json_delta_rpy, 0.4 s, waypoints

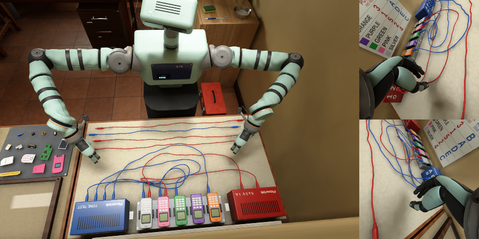R 467 -352 93, 2 -1 -100, 78 62 1, 18, tips 13 24 104, 20 54 106, 5 55 105. L 465 268 96, 3 2 -100, -79 62 -1, 19, tips 13 -23 104, 20 -55 105, 6 -55 105. Base. Camera 777 -40 892, -51 7 -86, 8 100 4

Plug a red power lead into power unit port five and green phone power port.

{"right": {"position": {"x": -49.0, "y": -32.8, "z": 0.7}, "rotation": {"roll": 0.8, "pitch": 1.0, "yaw": -28.2}, "grip": 0.23, "thumb": {"thumb_x": 0.0, "thumb_y": 0.1, "thumb_z": 0.0}, "index": {"index_x": 0.0, "index_y": 0.7, "index_z": 0.1}, "middle": {"middle_x": 0.0, "middle_y": -0.1, "middle_z": 0.0}}, "left": {"position": {"x": -49.6, "y": 55.5, "z": -0.3}, "rotation": {"roll": -0.5, "pitch": 0.8, "yaw": 27.6}, "thumb": {"thumb_x": 0.1, "thumb_y": -0.1, "thumb_z": 0.0}, "index": {"index_x": 0.1, "index_y": -0.5, "index_z": 0.1}, "middle": {"middle_x": 0.0, "middle_y": 0.2, "middle_z": -0.1}}, "base": {"forward": -0.1, "left": 0.0, "turn_left": 0.0}}
